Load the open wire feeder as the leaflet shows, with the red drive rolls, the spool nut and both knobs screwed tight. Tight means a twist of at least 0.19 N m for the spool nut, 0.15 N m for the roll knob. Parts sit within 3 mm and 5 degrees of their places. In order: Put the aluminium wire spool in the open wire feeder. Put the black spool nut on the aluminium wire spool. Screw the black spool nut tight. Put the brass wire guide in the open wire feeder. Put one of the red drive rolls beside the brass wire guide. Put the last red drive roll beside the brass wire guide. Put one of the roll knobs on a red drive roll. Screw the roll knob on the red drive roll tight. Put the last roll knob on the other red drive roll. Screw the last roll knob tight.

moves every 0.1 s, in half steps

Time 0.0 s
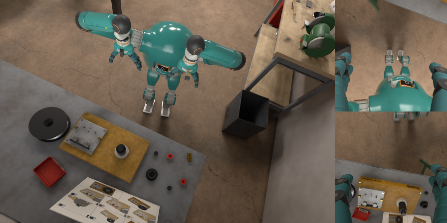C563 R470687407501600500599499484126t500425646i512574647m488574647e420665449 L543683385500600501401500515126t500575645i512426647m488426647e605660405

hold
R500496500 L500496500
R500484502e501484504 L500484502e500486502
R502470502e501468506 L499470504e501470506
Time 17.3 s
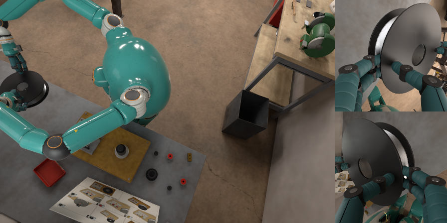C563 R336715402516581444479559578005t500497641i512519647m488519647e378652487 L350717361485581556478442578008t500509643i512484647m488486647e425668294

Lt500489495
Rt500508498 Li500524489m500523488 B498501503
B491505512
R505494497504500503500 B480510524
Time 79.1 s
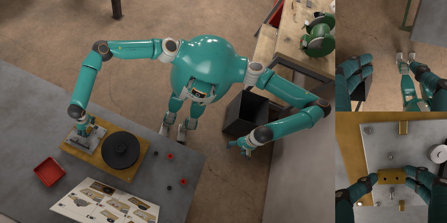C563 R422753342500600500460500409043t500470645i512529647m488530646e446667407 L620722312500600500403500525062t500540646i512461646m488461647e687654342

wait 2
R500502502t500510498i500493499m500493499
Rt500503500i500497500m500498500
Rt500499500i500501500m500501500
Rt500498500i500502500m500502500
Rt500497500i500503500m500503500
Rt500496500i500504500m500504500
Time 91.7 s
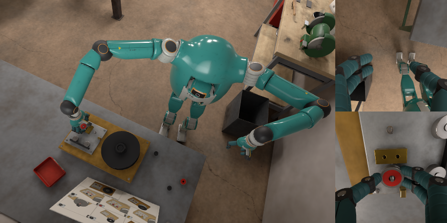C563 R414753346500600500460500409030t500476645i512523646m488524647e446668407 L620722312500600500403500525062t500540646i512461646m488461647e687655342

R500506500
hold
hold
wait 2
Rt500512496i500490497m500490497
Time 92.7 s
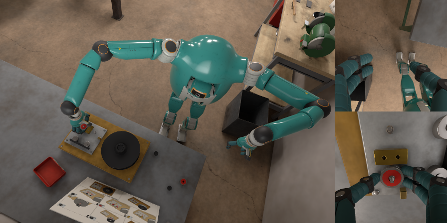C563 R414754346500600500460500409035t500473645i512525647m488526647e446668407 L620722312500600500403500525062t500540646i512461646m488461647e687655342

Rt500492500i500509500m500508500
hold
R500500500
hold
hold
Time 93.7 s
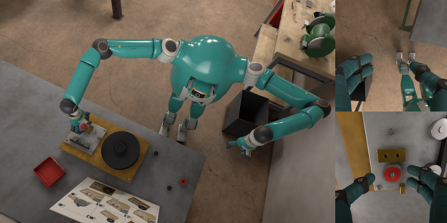C563 R415748346500600500459500409054t500464645i512535647m488535647e446667409 L620722312500600500403500525062t500540646i512461646m488461647e687655342

R557450502
R579458502
R595468503e501470527
R603472502
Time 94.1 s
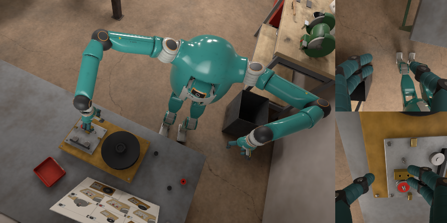C563 R434739346499600500460499409055t500463645i512535647m488535647e446660416 L620722312500600500403500525062t500540646i512461646m488461647e687655342

R605474502
R601478504
R601478504
R603478504
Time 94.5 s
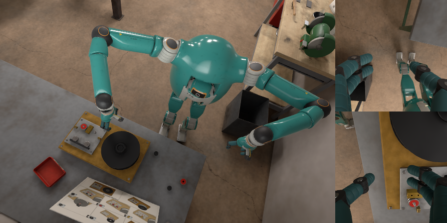C563 R456734347499600500459499409055t500463645i512535647m488535647e446657418 L620722312500600500403500525062t500540646i512461646m488461647e687655342

R601476502
R603476494e510484467
R602476488
R601476479
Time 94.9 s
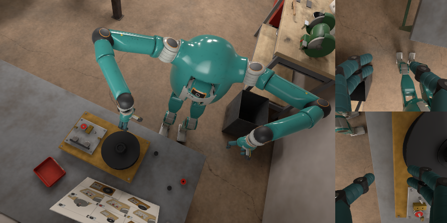C563 R479729345500600500459499409055t500463645i512535647m488535647e448654412 L620722312500600500403500525062t500540646i512461646m488461647e687655342

R598478473
R594478462
R591478455e538484421
R592476451e547482419
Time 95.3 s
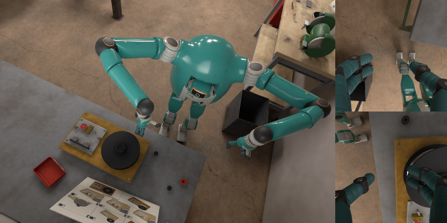C563 R500724336500600500459500409055t500463645i512535647m488535647e454651396 L620721312500600500403500525062t500540646i512461646m488461647e687655342

R590476451e550484424
R588480453e556488425
R588478451
R590480449
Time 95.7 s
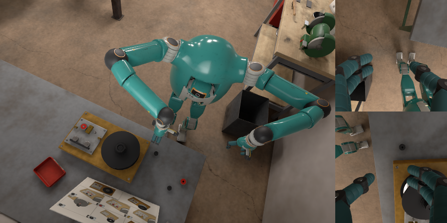C563 R520719325500600500459500409055t500463645i512535647m488535647e467648379 L620722312500600500403500525062t500540646i512461646m488461647e687655342

R590490451500500500500
R583518456
R570548462e558522447
R543578475e538534460
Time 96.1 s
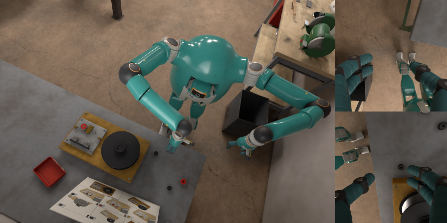C563 R537725315500600501460500409055t500463645i512535647m488535647e482651365 L620722312500600500403500525062t500540646i512461646m488461647e687655342

R518596491e517544475
R504604499e505552481
R500598500e505550485
R500594502e504550487
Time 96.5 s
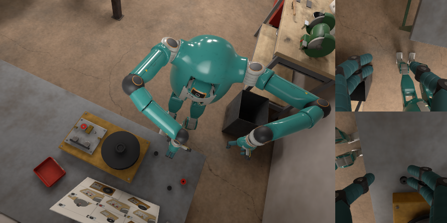C563 R538748315500600501459500409055t500463645i512535647m488535647e485662359 L620722312500600500403500525062t500540646i512461646m488461647e687655342

R502576500e504542489
R500556500e503532492
R500538500e503522496
R500516500e502508500
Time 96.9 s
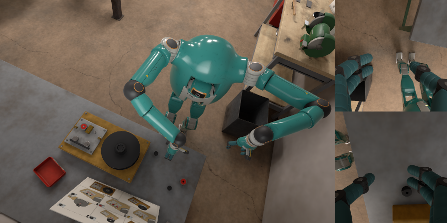C563 R538758314500600500459500409055t500463645i512535647m488535647e486669357 L620721312500600500403500525062t500540646i512461646m488461647e687655342

R500508502e500504500
Re498500500
hold
B501500501
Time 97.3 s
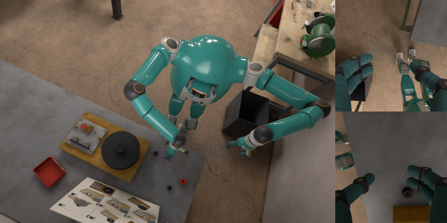C563 R538759315500600500459500409055t500463645i512535647m488535647e486670357 L620722312500600500403500525062t500540646i512461646m488461647e687655342

B509501508
B523502520
B539503533
B549504541
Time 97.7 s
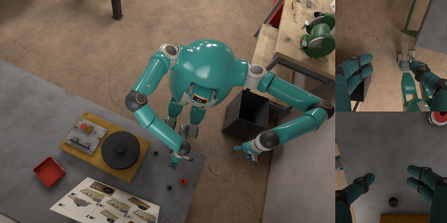C563 R545759300500600500466500406055t500463645i512535647m488535647e489670343 L627721303500600499402500518062t500540646i512461646m488461647e691655339

B553504544
B549504542
B539503535
B525502522
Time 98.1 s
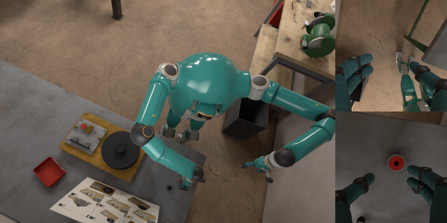C563 R557759275500600500478500403055t500463645i512535647m488535647e497670310 L638722288500600500400500506062t500540646i512461646m488461647e698655332

hold
hold
hold
hold
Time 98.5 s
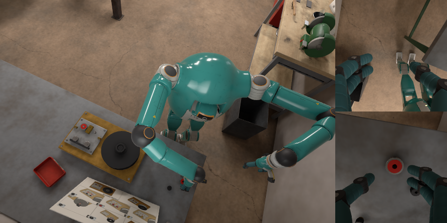C563 R558759276500600500478500402055t500463645i512535647m488535647e498670307 L639721289500600500400500506062t500540646i512461646m488461647e699655331

hold
hold
hold
hold
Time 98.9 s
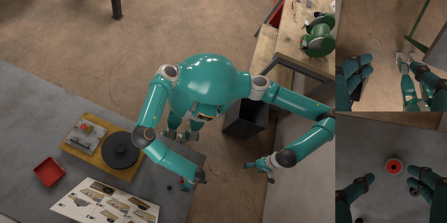C563 R558759275500600500478500402055t500463645i512535647m488535647e498670307 L639722288500600500400500506062t500540646i512461646m488461647e699655331

hold
hold
R501514494i500499500m500499500
R504528491t500504500i500497500m500497500
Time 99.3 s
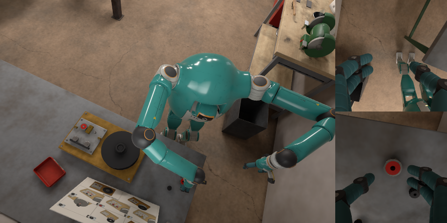C563 R558761274500600500478500402054t500463645i512535647m488535647e499670307 L639722288500600500400500506062t500540646i512461646m488461647e699655331

R503538494t500502501i500498500m500499500
R500538498t500504500i500497500m500497500
R500530498t500500501i500500499m500500499
R500520500t500499500i500501500m500501500
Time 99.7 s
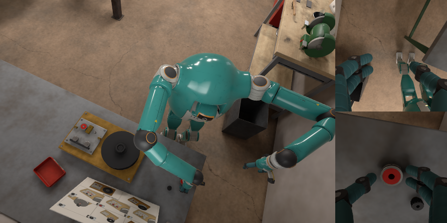C563 R558768274500600500478500402049t500466646i512533646m488533646e501676306 L639722288500600500400500506062t500540646i512461646m488461647e699655331

R500510500t500499500i500501500m500501500
hold
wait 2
Rt500505500i500495500m500495500
hold
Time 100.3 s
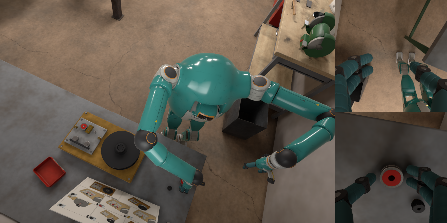C563 R558769274500600500478500402049t500466646i512533647m488533647e501677306 L639722288500600500400500506062t500540646i512461646m488461647e699655331

Rt500505500i500495500m500495500
Rt500506500i500495500m500495500
Rt500506500i500495500m500495500
Rt500506500i500495500m500495500
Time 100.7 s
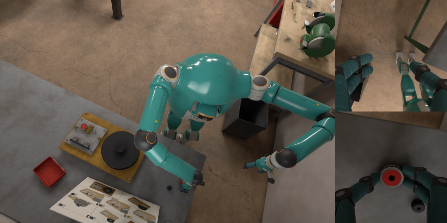C563 R558769274500600500478500402036t500473646i512526647m488526647e501677306 L639722288500600500400500506062t500540646i512461646m488461647e699655331

Rt500501500i500495500m500499500
Rt500506498i500496499m500496499
Rt500515495i500490497m500489497
Rt500523491i500484495m500483495
